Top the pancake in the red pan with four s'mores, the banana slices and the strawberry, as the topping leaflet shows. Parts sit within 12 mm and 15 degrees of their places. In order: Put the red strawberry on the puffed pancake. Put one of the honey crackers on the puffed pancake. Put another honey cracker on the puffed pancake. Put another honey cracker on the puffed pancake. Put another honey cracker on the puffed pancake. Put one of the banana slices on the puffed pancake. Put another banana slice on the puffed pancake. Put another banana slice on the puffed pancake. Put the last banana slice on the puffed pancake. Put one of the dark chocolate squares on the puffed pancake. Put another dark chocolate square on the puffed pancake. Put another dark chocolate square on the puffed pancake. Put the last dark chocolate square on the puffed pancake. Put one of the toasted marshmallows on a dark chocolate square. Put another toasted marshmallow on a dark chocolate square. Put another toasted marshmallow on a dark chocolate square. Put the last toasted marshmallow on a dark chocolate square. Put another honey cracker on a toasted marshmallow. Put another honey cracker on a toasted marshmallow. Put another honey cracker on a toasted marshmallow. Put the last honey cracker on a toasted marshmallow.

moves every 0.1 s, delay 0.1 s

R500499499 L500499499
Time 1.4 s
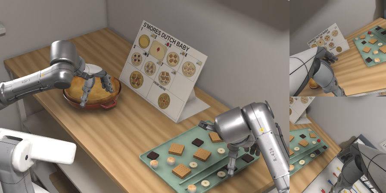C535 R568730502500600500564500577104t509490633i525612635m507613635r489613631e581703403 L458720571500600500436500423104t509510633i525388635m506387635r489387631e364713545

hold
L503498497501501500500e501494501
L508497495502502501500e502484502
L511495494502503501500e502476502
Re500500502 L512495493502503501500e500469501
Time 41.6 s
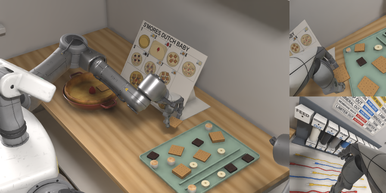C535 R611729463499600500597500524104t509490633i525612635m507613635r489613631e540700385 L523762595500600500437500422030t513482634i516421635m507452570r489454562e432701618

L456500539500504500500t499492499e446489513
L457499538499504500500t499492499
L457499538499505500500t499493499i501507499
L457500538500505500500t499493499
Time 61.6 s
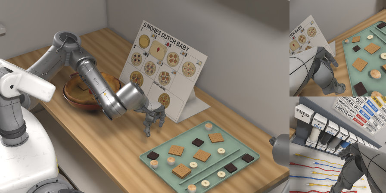C535 R611729463500600500597500524104t509490633i525612635m507613635r489613631e540700385 L509763578500600500440500420036t513485634i516413635m507453580r489457571e426699620

L531502454500496500500e558511470
L530506455e554509467
L529509457500498500500e548510466
L525516463
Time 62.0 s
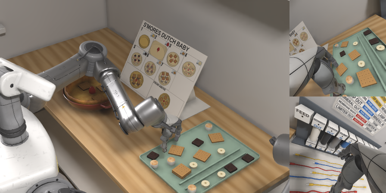C535 R611729463500600500597500524104t509490633i525612635m507613635r489613631e540699385 L523765559500600500444500417036t513485634i516413635m507453580r489457571e450704608

L520521471
L510521484
L503517494
L499509499
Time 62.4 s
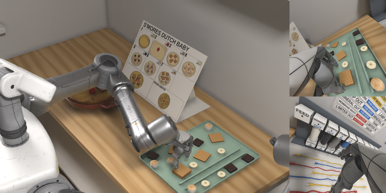C535 R611729463500600500597500524104t509490633i525612635m507613635r489613631e540700385 L531773548499600500445500417036t513485634i516413635m507453580r489457571e463710598

hold
hold
hold
hold
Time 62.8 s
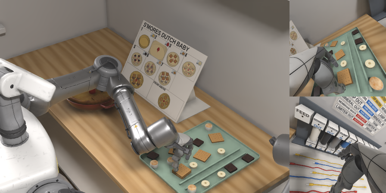C535 R611729463500600500597500524104t509490633i525612635m507613635r489613631e540700385 L531774548500600500444500417036t513485634i516413635m507453580r489457571e463712597

hold
L498500502
hold
hold
L498499501
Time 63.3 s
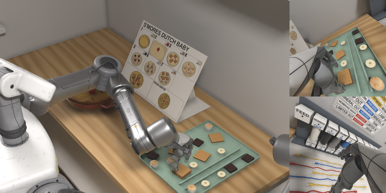C535 R611729463500600500597500524104t509490633i525612635m507613635r489613631e540700385 L531775548500600500444500417036t513485634i516413635m507453580r489457571e462712598

hold
L498500500
L499505500
L499511501
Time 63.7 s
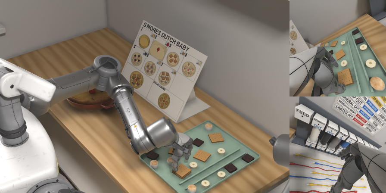C535 R611729463500600500597500524104t509490633i525612635m507613635r489613631e540700385 L531775549500600500444500417036t513485634i516413635m507453580r489457571e462712598

L498514501
L498514501e501508497
L498511500e501505498
L499507500
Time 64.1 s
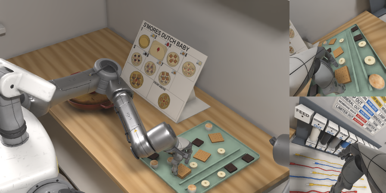C535 R611729463500600500597500524104t509490633i525612635m507613635r489613631e540700385 L530781549500600500444500417036t513485634i516413635m507453580r489457571e462716597

L499503500
hold
hold
Lt500498500i500504500
Lt501495500i500505500
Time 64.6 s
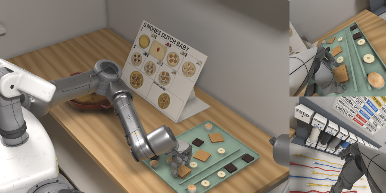C535 R611729463500600500597500524104t509490633i525612635m507613635r489613631e540700385 L531783548500600500444500417036t513485634i516413635m507453580r489457571e462717597

Lt501492500i500505500
Lt500497500i500505500
Lt499501500i500503500
Lt500497499i501507499m500500497r500500498
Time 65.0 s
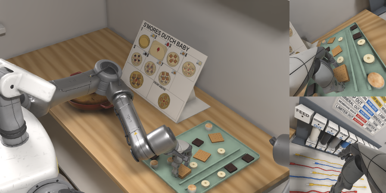C535 R611729463500600500597500524104t509490633i525612635m507613635r489613631e540700385 L531783549500600500444500417030t513481634i516417635m507453580r489457571e462717597

Lt500494499r500500497
L499497501t500492499i500507499m500500496r500500497
L499495501t500492499m500500497r500500497
L498493500t500492499m500500497r500500497
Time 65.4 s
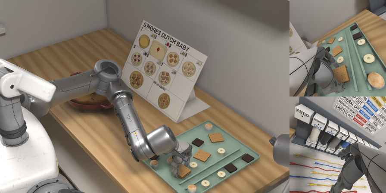C535 R611729463500600500597500524104t509490633i525612635m507613635r489613631e540700385 L531782549500600500444500417030t513482634i516419635m507453577r489456568e462716597

L498490500t500493499m500500497r500500497
L499488500t500493499m500500497r500499497
L499487500
L498486500t500493499i501507499m500500497r500499498
